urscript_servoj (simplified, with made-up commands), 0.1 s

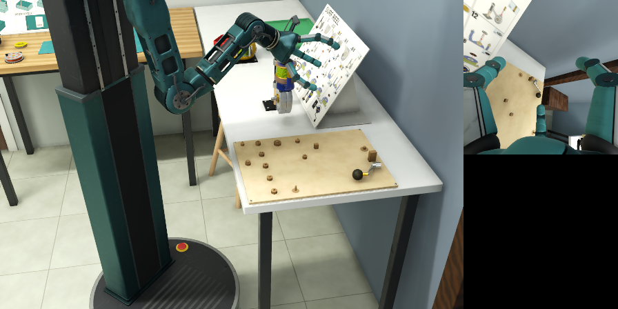R joints -65 3 124 5 -72 87, 351 396 260, 81 37 -45, 54 -77 35, 128, tips 0 -72 153, 62 36 152, -62 36 153. Torso joints 745. Base. Camera 910 -818 883, -48 66 -57, 82 57 -3
servoj([-1.1281, 0.0557, 2.1589, 0.0862, -1.2534, 1.5160])
rq_move(35)
set_thumb([0.000, -0.072, 0.153])
set_index([0.062, 0.036, 0.152])
set_middle([-0.062, 0.036, 0.153])
set_torso([0.745])
set_base([0.000, 0.000, 0.0000])

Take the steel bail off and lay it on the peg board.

servoj([-1.2374, 0.0418, 2.2007, 0.0490, -1.2400, 1.4980])
rq_move(34)
set_thumb([0.000, -0.073, 0.153])
set_index([0.063, 0.036, 0.152])
set_middle([-0.062, 0.037, 0.153])
set_base([0.000, 0.000, 0.0001])
